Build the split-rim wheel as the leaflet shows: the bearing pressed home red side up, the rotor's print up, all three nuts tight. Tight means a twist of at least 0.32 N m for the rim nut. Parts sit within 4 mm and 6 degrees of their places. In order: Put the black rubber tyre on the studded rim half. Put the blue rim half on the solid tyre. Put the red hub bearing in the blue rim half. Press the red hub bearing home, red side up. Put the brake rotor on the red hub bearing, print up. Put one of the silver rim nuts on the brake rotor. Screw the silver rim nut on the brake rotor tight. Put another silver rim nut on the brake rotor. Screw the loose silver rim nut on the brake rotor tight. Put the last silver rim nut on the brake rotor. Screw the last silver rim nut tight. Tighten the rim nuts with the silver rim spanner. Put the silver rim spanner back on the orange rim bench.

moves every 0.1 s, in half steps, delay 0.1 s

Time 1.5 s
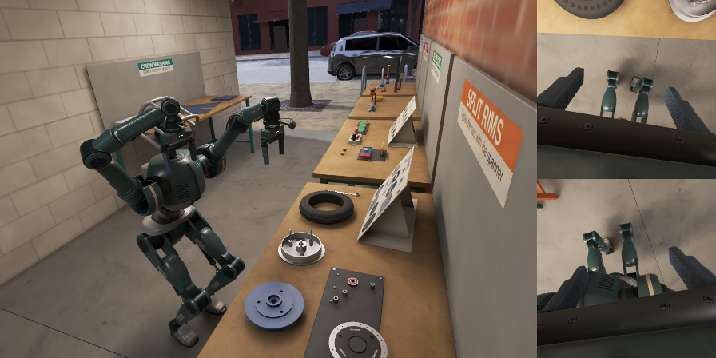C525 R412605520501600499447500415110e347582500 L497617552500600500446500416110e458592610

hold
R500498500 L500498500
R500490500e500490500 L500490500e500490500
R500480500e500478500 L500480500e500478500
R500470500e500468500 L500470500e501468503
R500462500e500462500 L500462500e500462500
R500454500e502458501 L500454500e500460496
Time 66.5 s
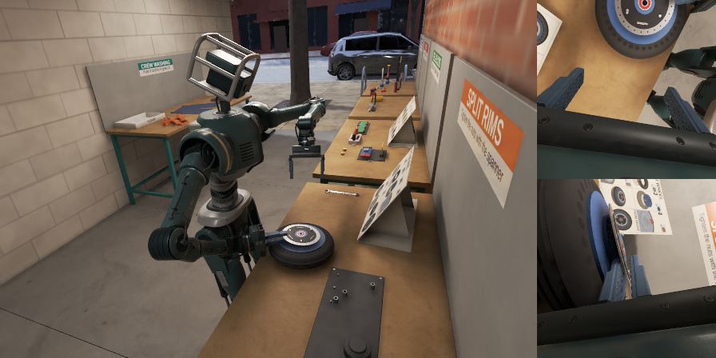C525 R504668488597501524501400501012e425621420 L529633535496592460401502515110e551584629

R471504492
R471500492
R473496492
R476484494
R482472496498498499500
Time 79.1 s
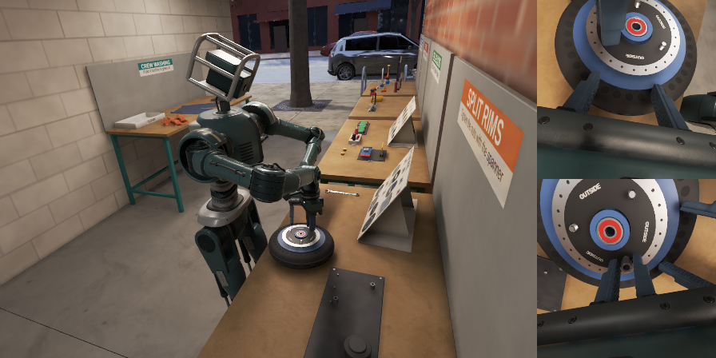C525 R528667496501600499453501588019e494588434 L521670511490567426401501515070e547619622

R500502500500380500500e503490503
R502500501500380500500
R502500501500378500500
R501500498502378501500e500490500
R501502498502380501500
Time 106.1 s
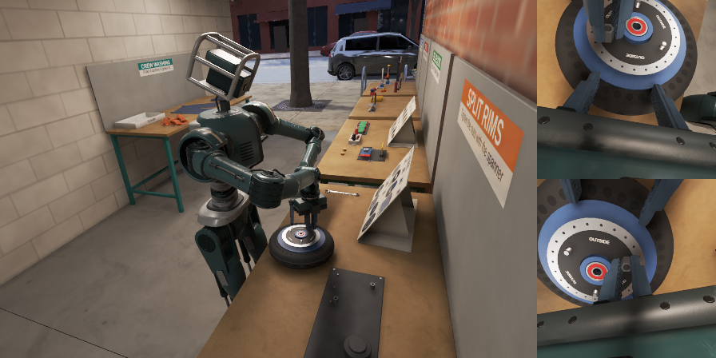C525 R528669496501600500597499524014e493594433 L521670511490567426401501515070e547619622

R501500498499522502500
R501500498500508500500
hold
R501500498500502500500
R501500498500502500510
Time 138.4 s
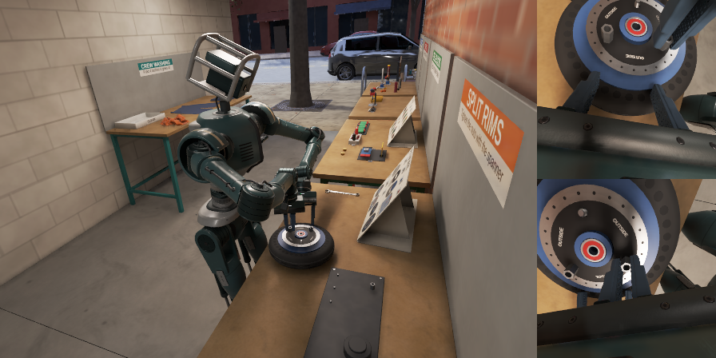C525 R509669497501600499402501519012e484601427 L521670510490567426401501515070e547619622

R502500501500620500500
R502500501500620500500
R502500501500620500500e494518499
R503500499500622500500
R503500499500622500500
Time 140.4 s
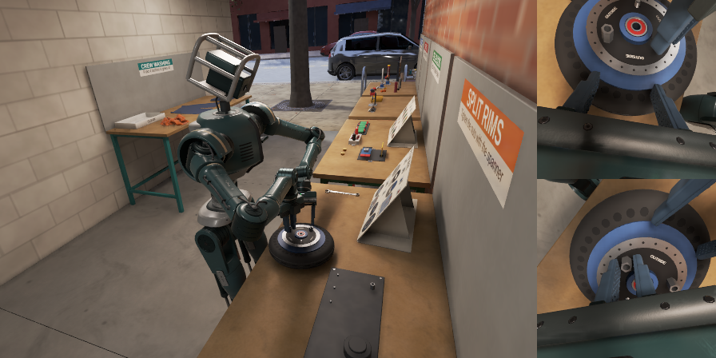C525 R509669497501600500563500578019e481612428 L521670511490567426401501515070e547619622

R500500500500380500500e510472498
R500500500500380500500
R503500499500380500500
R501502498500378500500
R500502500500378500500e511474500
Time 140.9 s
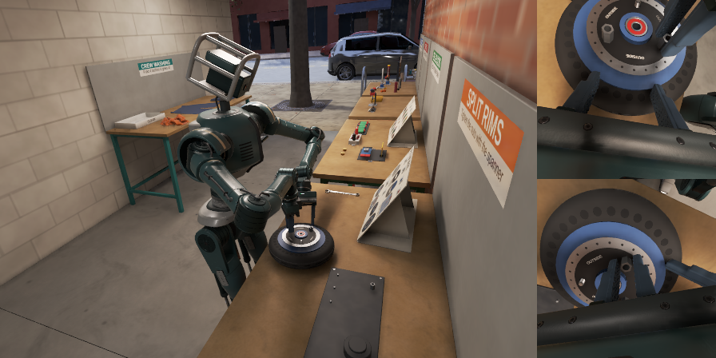C525 R509669497501600499457501590019e483605427 L521670510490567426401501515070e547619622

R500500500500380500500
R502500501502380501500
R502500501502380501500
R502500501500380500500e512472503
R501500498500380500500
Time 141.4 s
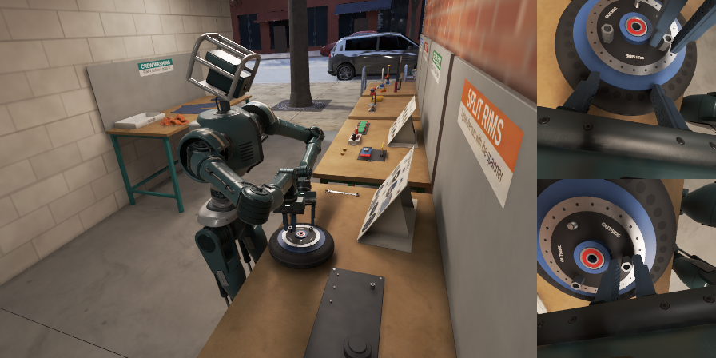C525 R509669497501600500400501501019e486599428 L521670510490567426401501515070e547619622

R501500498500378500500
R501500498500380500500
R500500500500380500500
R500500500500378500500e509472504
R502500501502378501500
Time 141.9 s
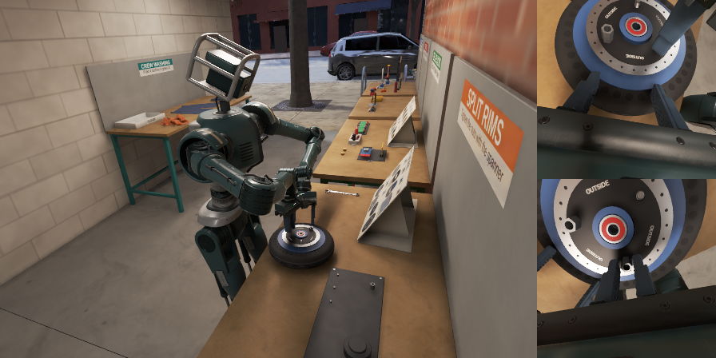C525 R509669497501600499456500410019e488592429 L521670510490567426401501515070e547619622

R502500501500380500500
R501502498500380500500
R500502500500384500489e508476506
R501500498500412500500
R502500501500450500500
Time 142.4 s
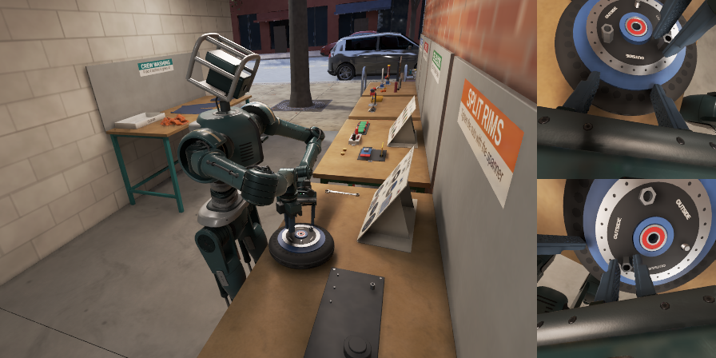C525 R509669497501600500559499419015e490587430 L521670511490567426401501515070e547619622

R500502500500506500500
R500502500500556500500
R500502500500590500500
R500502500502608501496
R500502500502616501500
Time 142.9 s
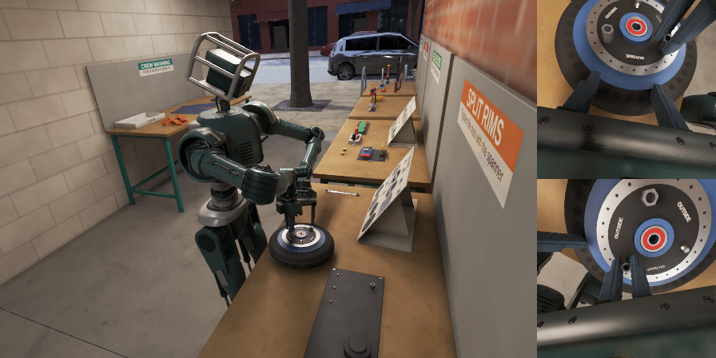C525 R509669497501600499527499404013e488590429 L521670510490567426401501515070e547619622

R500502500500618500500e493520495
R500502500499618502500
R500502500501618503500
R500502500502616501500
R502500501500616500500e493516495
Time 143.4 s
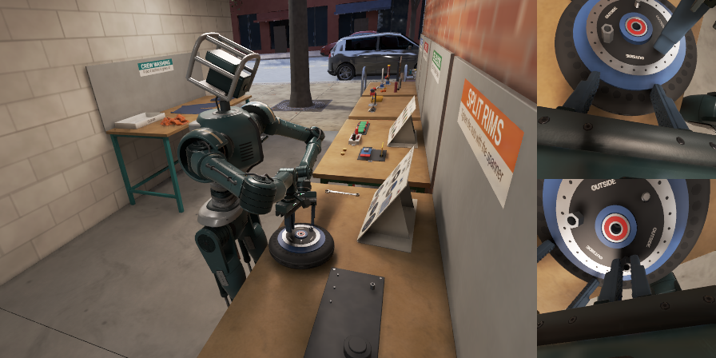C525 R509669497501600500427500432013e486596428 L521670510490567426401501515070e547619622

R502500501500618500500
R502500501500618500500
R502500501500618500500
R502500501500616500500
R502500501500616500500e494518499
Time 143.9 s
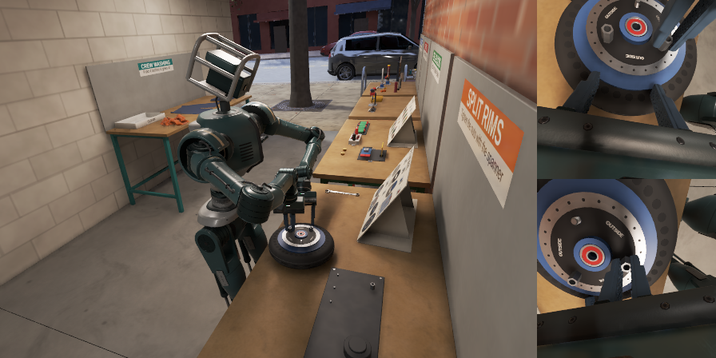C525 R509669497501600499406501533012e484602427 L521670510490567426401501515070e547619622

R502500501500616500500
R502500501500618500500
R502500501500618500500
R502500501500616500500
R503500499500616500500e491522500
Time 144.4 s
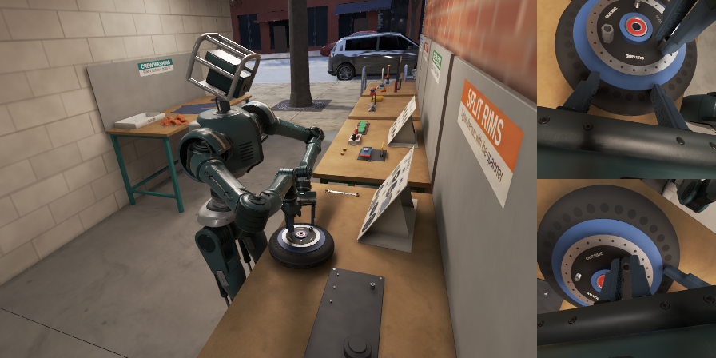C525 R509669497501600499486501599012e482609428 L521670510490567426401501515070e547619622

R503500499502618501500
R503500499500618500500
R503500499500618500500e492520503
R503500499500612500500
R503500499500586500500
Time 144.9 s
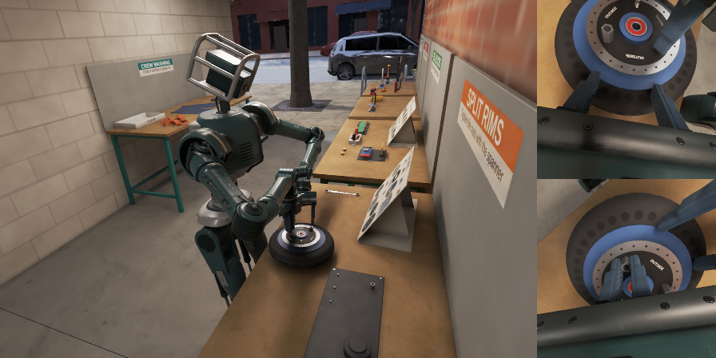C525 R509669497501600500581499559013e479614428 L521670511490567426401501515070e547619622

R503500499500556500500
R500500500500528500500
R502500501500510500500
hold
hold
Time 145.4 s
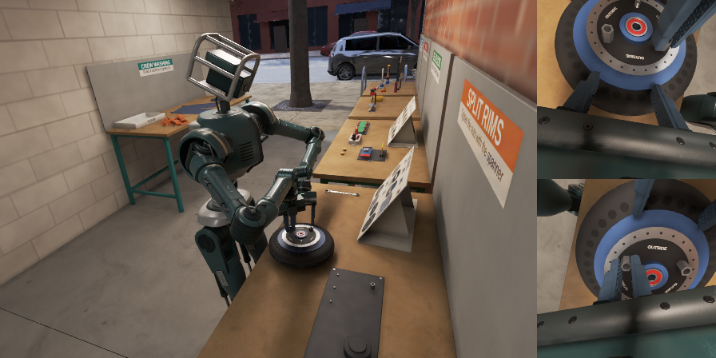C525 R509669497501600499596499527014e479616428 L521670510490567426401501515070e547619622

R502500501502500501510
R502500501502500501508
R500502500
hold
hold
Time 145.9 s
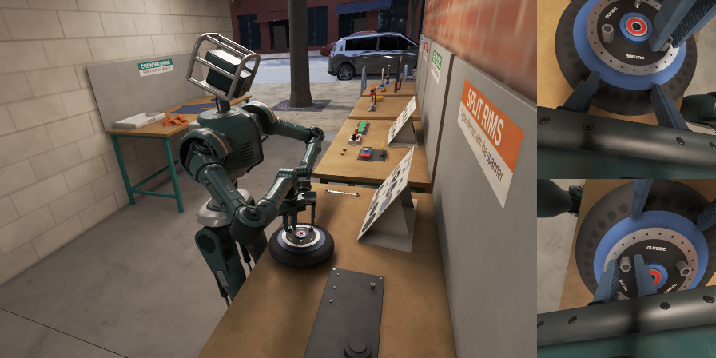C525 R509669497501600500596499527022e479616428 L521670510490567426401501515070e547619622

hold
R500496500
R500488500
R504476495500496500508
R512466488500486500500
R531466470500462500500
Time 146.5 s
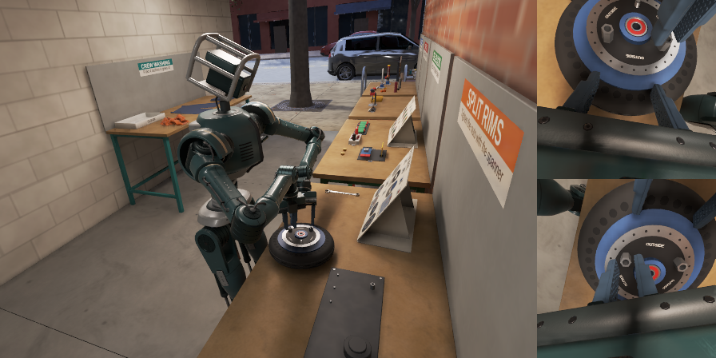C525 R510664496501600500595499532030e479614427 L521670511490567426401501515070e547619622

R557476446500432500500
R573488429500412500500e490450478
R577502425500406500500e493454482
R574510426501404498500
R574514426501404498500
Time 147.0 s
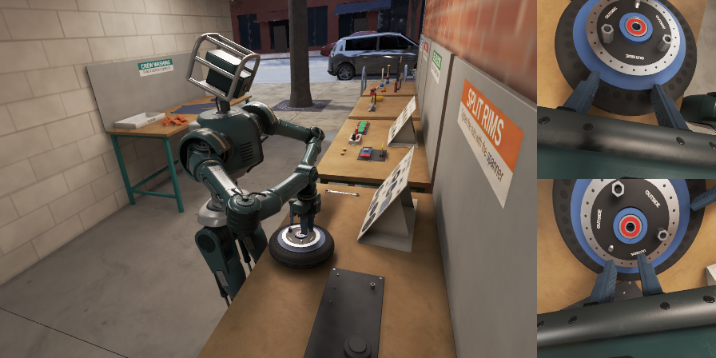C525 R527662478500600500547500588030e477604423 L521670511490567426401501515070e547619622

R575518424499404497500
R574522426499402497500
R574524428498402499500
R575528428500404500500
R573530429500404500500
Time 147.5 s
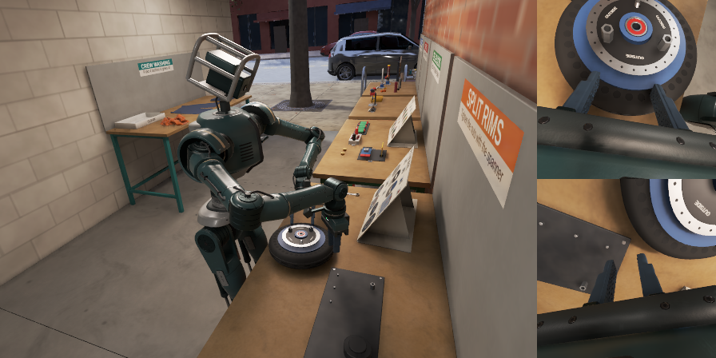C525 R547667458500600500461500592030e481603425 L521670511490567426401501515070e547619622

R573530429499404497500
R572530431499404497500
R571530433501408498500
R561526442500420500500
R545520457498438499500
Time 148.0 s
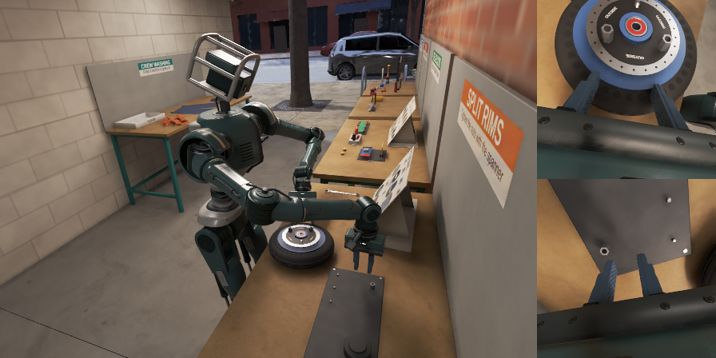C525 R565675440499600500406500533030e492605434 L521670510490567426401501515070e547619622

R528514475498460499500
R513506490
hold
hold
hold
R502508501
